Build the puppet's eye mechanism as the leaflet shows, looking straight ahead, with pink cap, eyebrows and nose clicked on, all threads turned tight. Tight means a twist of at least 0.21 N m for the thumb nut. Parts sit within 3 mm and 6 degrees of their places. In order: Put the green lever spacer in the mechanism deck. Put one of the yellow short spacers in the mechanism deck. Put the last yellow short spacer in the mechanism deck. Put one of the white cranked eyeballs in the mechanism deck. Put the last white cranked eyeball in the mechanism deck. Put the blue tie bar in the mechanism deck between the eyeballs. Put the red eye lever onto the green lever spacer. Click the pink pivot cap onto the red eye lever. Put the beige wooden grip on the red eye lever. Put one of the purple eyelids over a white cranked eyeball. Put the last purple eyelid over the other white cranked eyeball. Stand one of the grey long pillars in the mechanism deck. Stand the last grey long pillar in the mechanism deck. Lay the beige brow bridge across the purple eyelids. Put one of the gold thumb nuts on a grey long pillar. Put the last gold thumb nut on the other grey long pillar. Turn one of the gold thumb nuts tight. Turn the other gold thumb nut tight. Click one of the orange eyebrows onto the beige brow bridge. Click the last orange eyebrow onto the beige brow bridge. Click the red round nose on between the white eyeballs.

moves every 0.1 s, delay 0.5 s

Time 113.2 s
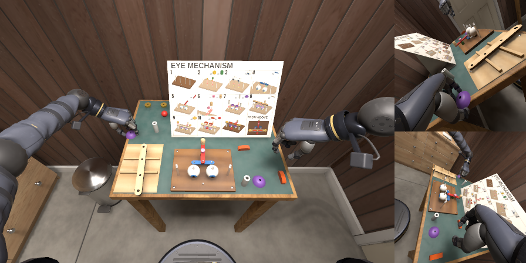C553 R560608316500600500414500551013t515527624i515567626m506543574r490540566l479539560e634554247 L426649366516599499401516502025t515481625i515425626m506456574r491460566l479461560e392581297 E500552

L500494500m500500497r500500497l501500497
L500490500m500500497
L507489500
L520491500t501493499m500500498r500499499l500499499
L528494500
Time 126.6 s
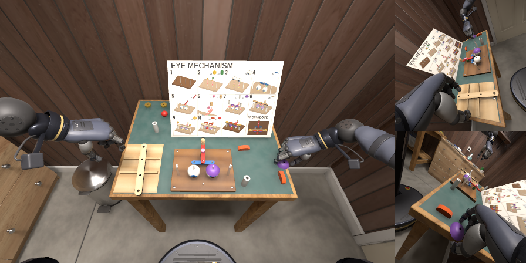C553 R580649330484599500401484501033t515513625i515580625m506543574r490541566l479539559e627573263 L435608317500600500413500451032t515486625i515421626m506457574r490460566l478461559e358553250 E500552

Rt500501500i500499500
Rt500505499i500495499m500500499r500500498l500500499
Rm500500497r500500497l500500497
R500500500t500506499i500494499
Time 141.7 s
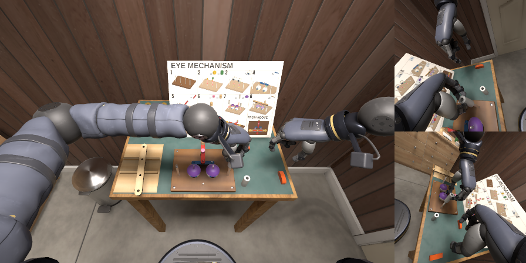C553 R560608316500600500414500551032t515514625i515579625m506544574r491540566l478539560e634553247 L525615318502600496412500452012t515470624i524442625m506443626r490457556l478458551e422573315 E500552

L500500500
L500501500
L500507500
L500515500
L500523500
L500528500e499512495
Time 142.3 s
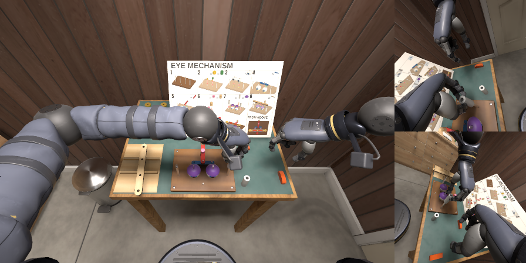C553 R560608316500600500414500551032t515514625i515579625m506544574r491540566l478539560e634553247 L525617318502600496412500452012t515470625i524442625m506443626r490457556l478458551e422574314 E500552

L499527500
L499523500
L500517500
L500510500
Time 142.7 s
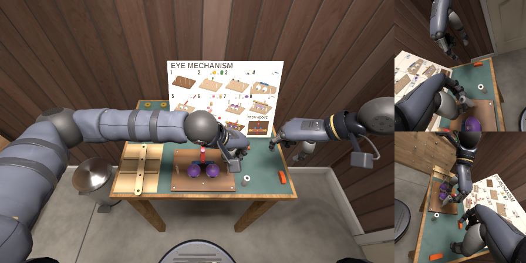C553 R560608316500600500414500551032t515514625i515579625m506544574r491540566l478539560e634553247 L525623318502600496412500452012t515470625i524442625m506443626r490457556l478458551e422577313 E500552

L500504500
hold
hold
Ri500501500
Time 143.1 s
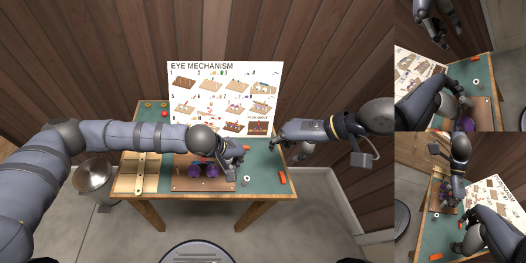C553 R560608316500600500414500551032t515514625i515579625m506544574r491540566l478539560e634553247 L525633318502600496412500452012t515470625i524442625m506443626r490457556l478458551e421582311 E500552

Rt500498500i501504501m500500503 L500500500
Rt500490501i503512502m499504520
Rt500481500i505519500m498519540
Rt501478498i506518498m499549544
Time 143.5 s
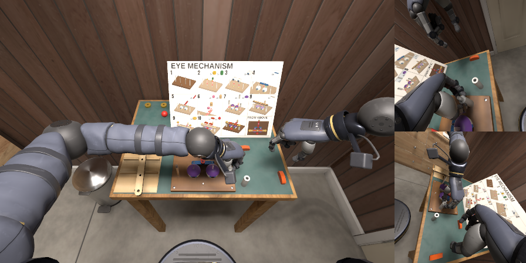C553 R560608316500600500414500551032t515514625i515579625m506544574r491540566l478539560e634553247 L525634318502600496412500452012t515470625i524442625m506443626r490457556l478458551e421583311 E500552

Rt501483498i506515498m500551529
Rm502542509
Rm502521500
Rm501509500
Rm500503500
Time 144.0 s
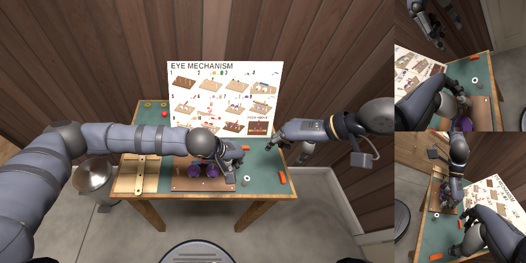C553 R560608316500600500414500551059t515500625i519595626m505553607r491540566l478539560e634553247 L525634318502600496412500452012t515470625i524442625m506443626r490457556l478458551e421583311 E500552

hold
hold
hold
hold
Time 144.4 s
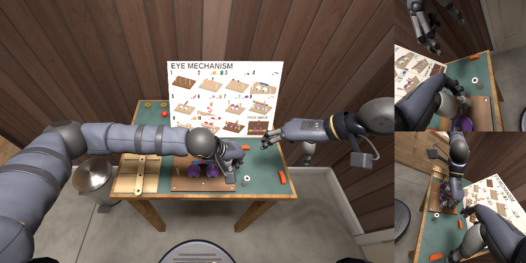C553 R560608316500600500414500551096t516488623i523605624m506606625r491540566l478539560e634553247 L525634318502600496412500452012t515470625i524442625m506443626r490457556l478458551e421583311 E500552

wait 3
Rt499508501i500494501m500496500 Lt500493498i499504499m500502499
Rt499517501i500484501m500488500 Lt500497500i500502500m500501500
Rt500517501i500484501m500488500 Lt500501500i500499500m500499500
Rt500514500i500487500m500488500 Lt500502500i500498500m500498500
Rt500514500i500487500m500488500 Lt500503500i500497500m500497500
Rt500514500i500487500m500488500 Lt500504500i500496500m500496500
Rt500513500i500488500m500488500 Lt500506500i500491500m500490500r500500503l500501501
Rt500510500i500488500m500488500 Lt501503500r500500504l501502505
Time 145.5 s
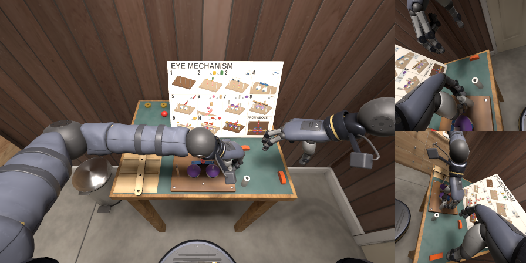C553 R560608316500600500414500551082t515500624i523594625m506598625r491540566l478539560e634553247 L525634318502600496412500452013t514470625i524441626m506443626r490457556l478458551e421583311 E500552

Rt500507500i500495500m500488500 Lr500501503l500502504
Rt500501500i500496500m500493500 Lr500502506l501501506
Rt500502500i500498500m500495500
Rt500501500m500499500 Lr500500503l501500504
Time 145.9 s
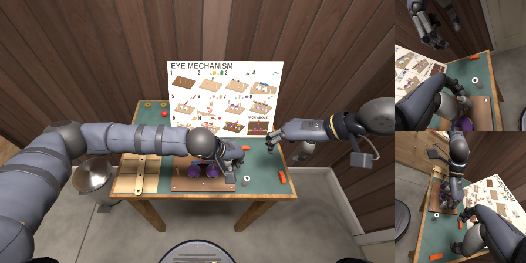C553 R560608316500600500414500551049t515517624i523577625m506583625r491540566l478539560e634553247 L525634318502600496412500452021t514474625i524437626m506439626r490457556l478458551e421583311 E500552

Rt500504499i500497499m500498499r499501498l500501498 Lr500500502
Rt501500500i500499500m500499500r499500500l501500500
Rt500503500i500498500m500498500r500500499l501500499
Rt500499500i500501500m500501500r500500501l500500501 Lr500501501
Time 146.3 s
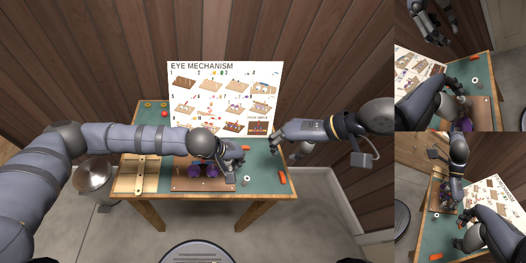C553 R560608316500600500414500551031t515524624i523569625m506571625r491540566l478539560e634553247 L525634318502600496412500452031t515476625i524431626m506431626r490459562l478461557e421583311 E500552

Rt500504500i500499500m500498500r500501499l500500499
Rt500499500i500502500m501500500r500500501l500500501
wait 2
L500498500
Rm499500500 L500488500
L498475500
R495499499500496500500 L490466499
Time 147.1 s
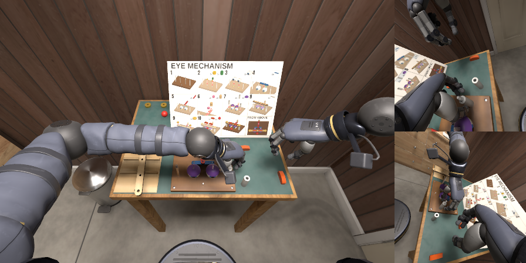C553 R560608316500600500414500551025t515527624i523567625m506568625r490540565l479539559e634553247 L525634318502600496412500452031t515476625i524431626m506431626r490460566l479460560e421583311 E500552

R489500497500490500500 L479463499
R481511494500482500500 L465472500
R474526492500476500500 L453485500500500501500e456483488
R470534492500473500500e489518535 L448493499e451485481
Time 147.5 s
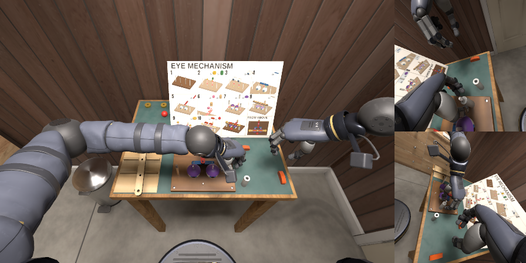C553 R560608316500600500414500551027t515526624i523568625m506568625r490540566l479539560e634553247 L525631318502600496412500452031t515476625i524430626m506431626r490460566l479460560e421582311 E500552

R470534492500472500500 L448494499501500500500e450487475
R473532492500474500500 L449494499
R477530492500478500500 L449494499500500501500
R485524495501486500500 L449493499500500501500
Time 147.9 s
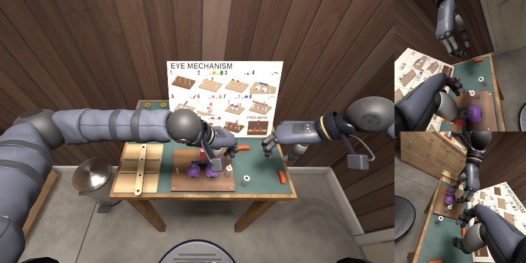C553 R552613314500600500404500528027t515526624i523568625m506568625r490540566l479539560e633557255 L511617318502600497412500452031t515476625i524430626m506431626r490460566l479460560e407573310 E500552

R492518497500493500500 L449493499
R497509499500497500500 L449493499
L449494499501500501500
L449494499
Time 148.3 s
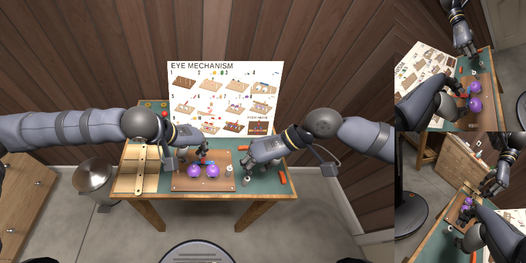C553 R542626311500600500400500494027t515526624i523568625m506568625r490540566l479539560e628564266 L491615318502600498413501452031t515476625i524430626m506431626r490460566l479460560e391569301 E500552

L449494499
R500500500 L448493499
L449494500500499501500
L457495500
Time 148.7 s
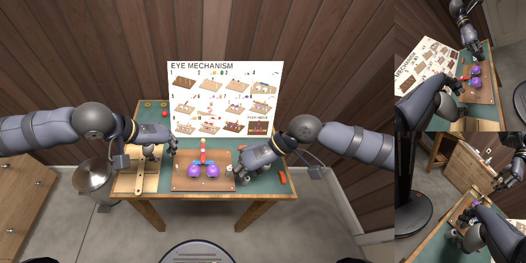C553 R539632310500600500401500484027t515526624i523568625m506568625r490540566l479539560e625569272 L469612318501600499413500452031t515476625i524430626m506431626r490460566l479460560e373562284 E500552

L466496499
L480498500
hold
hold
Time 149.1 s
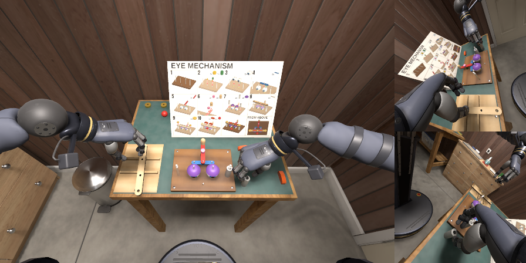C553 R539632310500600500401500484027t515526624i523568625m506568625r490540566l479539560e625569272 L444609318501600500413500451031t515476625i524430626m506431626r490460566l479460560e360554258 E500552

L501500500501500500500
hold
hold
R500503499
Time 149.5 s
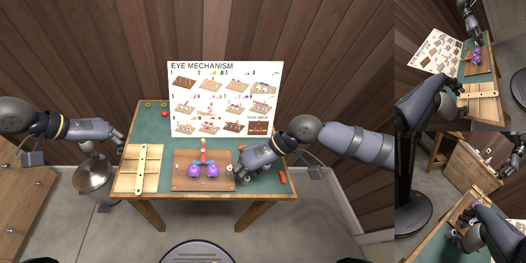C553 R539632310500600500401500484027t515526624i523568625m506568625r490540566l479539560e625569272 L434608318500600500413500451031t515476625i524430626m506431626r490460566l479460560e359552250 E500552

R501507499
R501511499
R500512499
R500510499
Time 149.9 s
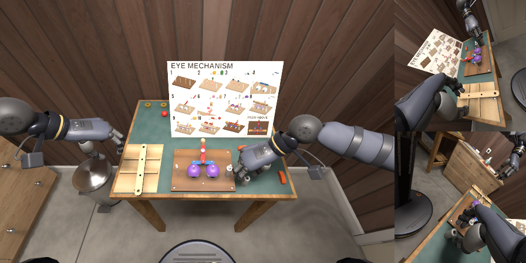C553 R538632310500600500401500484027t515526624i523568625m506568625r490540566l479539560e625569272 L434608318500600501413500451031t515476625i524430626m506431626r490460566l479460560e358552250 E500552

R500506500
hold
hold
hold
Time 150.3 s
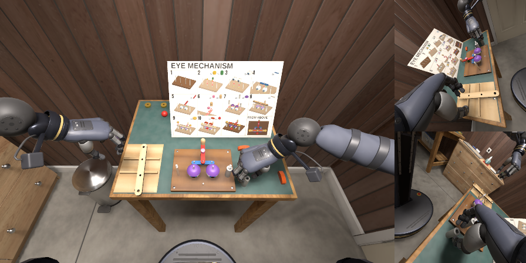C553 R539636310500600500401500484027t515526624i523568625m506568625r490540566l479539560e624570272 L435608318500600500413500451031t515476625i524430626m506431626r490460566l479460560e358552250 E500552

Rt500504500i500496500m500496500
hold
Ri500496500m500496500
Rt500503500i500496500m500496500
Rt500503500i500496500m500496500
Ri500496500m500496500
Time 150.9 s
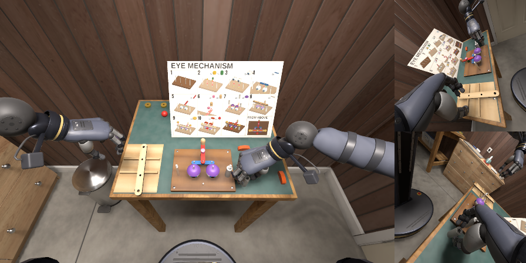C553 R539638310500600500401500484027t515526624i523568625m506568625r490540566l479539560e624571272 L435608318500600500413500451031t515476625i524430626m506431626r490460566l479460560e358552250 E500552

Rt500498500i500496500m501500500
Ri500496500
Ri500495500m500501500
Rt500503500i500499500m500498500
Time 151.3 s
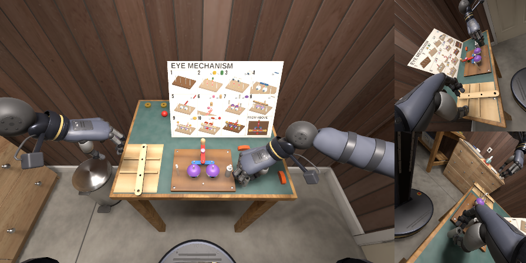C553 R539638310500600500401500484017t515531624i523563625m506562625r490540566l479539560e624571272 L435608318500600500413500451031t515476625i524430626m506431626r490460566l479460560e358552250 E500552

Rt500508499i500499499m499496499r500501498l500500498
Rt501507499i500500499m500497499r500500497
R500495500t501506499i499498499m500497499r500500497l501500497
R500486500t501506499i499496499m500496499r500500497
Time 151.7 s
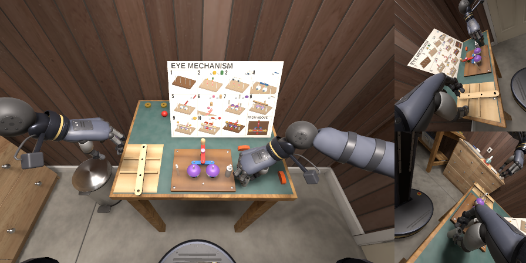C553 R539638310500600500401500484016t515529624i524559625m507562625r490540566l479539560e624571272 L435608318500600501413500451031t515476625i524430626m506431626r490460566l479460560e358552250 E500552

R500473500t500507498r500500497l501501498
R499459500t500508498i499495499r500500497l500500498e504482501
R492455501r500500497l500500498
R480459502m500496498l500500498
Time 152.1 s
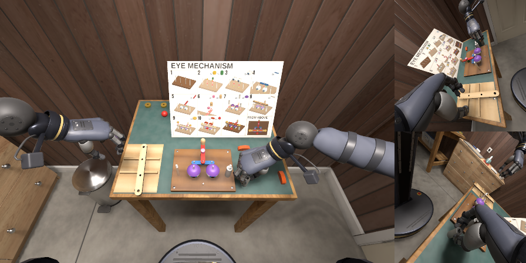C553 R539638310500600500401500484013t515531624i524559625m506560625r490540564l478539558e624571272 L435608318500600500413500451031t515476625i524430626m506431626r490460566l479460560e358552250 E500552

R466471504t501507498r500501498l500501498
R457483506l500501498
R452492506
R450494506t502508498r499501499l500501499
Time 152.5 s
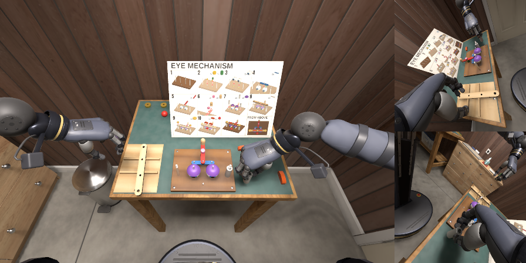C553 R539627310500600500401500484013t515531624i524558625m506560626r490540561l479540555e625567271 L435608318500600500413500451031t515476625i524430626m506431626r490460566l479460560e358552250 E500552

R450494506e462502538
R450494506t501510497m500496498r500501499l500501499e459499536
R450494506t501509498r500501499
R450494505t501510497i499495498
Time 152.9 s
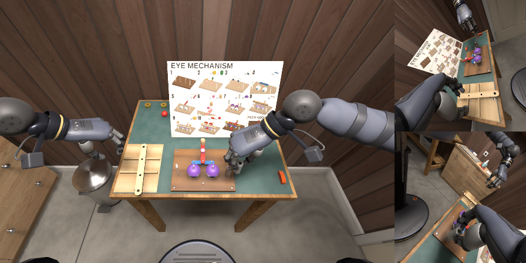C553 R526614311500600500401500484013t515531624i523558626m506560625r490541558l478540553e619565283 L435608318500600501413500451031t515476625i524430626m506431626r490460566l479460560e358552250 E500552

R454496505t501511497m499495498r500501499
R459501505
R470508504
R486514501i499494498m500495498
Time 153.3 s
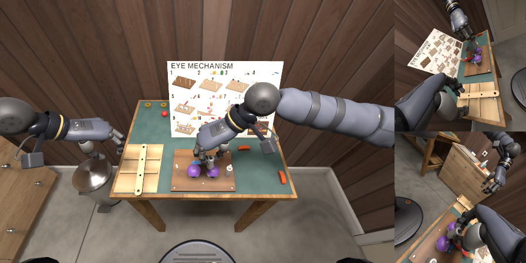C553 R502611315500600500401500484012t515531624i523558626m506559625r490542557l478542552e598567303 L435608318500600501413500451031t515476625i524430626m506431626r490460566l479460560e358552250 E500552

R498513500
hold
hold
hold
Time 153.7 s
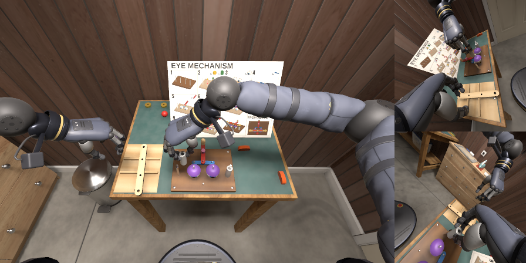C553 R484610317501600500401501484012t515532624i523558625m506559625r490543556l478542551e585568310 L435608318500600500413500451031t515476625i524430626m506431626r490460566l479460560e359552250 E500552

hold
R500500500
R499501500499500500500
R499503500498500500500
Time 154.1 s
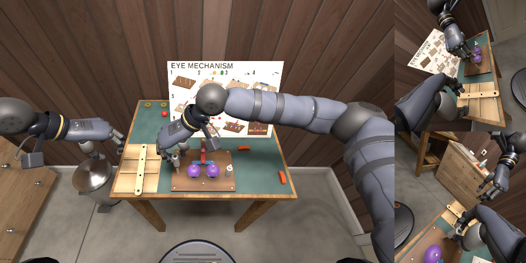C553 R481614318500600500401500484012t515532624i524558625m506559625r490543556l478542551e582570311 L434608318500600501413500451031t515476625i524430626m506431626r490460566l479460560e358552250 E500552

R499504500
R500505501
R500505500
R501504500
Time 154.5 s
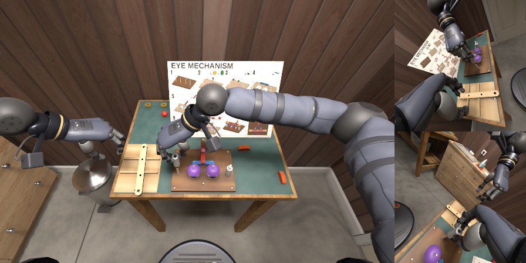C553 R481614317500600500401500484012t515532624i524558625m506559625r490543556l478542551e582570311 L435608318500600500413500451031t515476625i524430626m506431626r490460566l479460560e359552250 E500552

hold
R500500500
hold
hold
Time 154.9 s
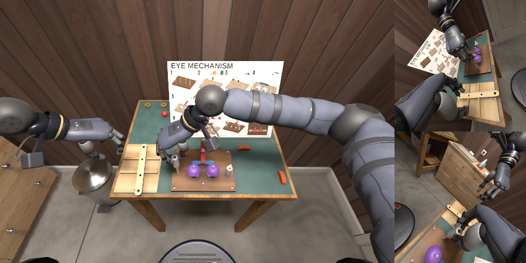C553 R480616318500600498401500484012t515532624i524558625m506559625r490543556l478542551e581572310 L435608318500600500413500451031t515476625i524430626m506431626r490460566l479460560e359552250 E500552

hold
R501507500e501499500
R501516500
R500524500
R500528500
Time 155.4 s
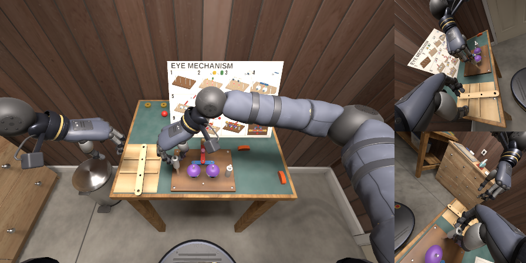C553 R480617318500600498401500484012t515532624i524558625m506559625r490543556l478542551e581572310 L435608318500600500413500451031t515476625i524430626m506431626r490460566l479460560e358552250 E500552

R500527500
R500523500
R500516500
R500510500
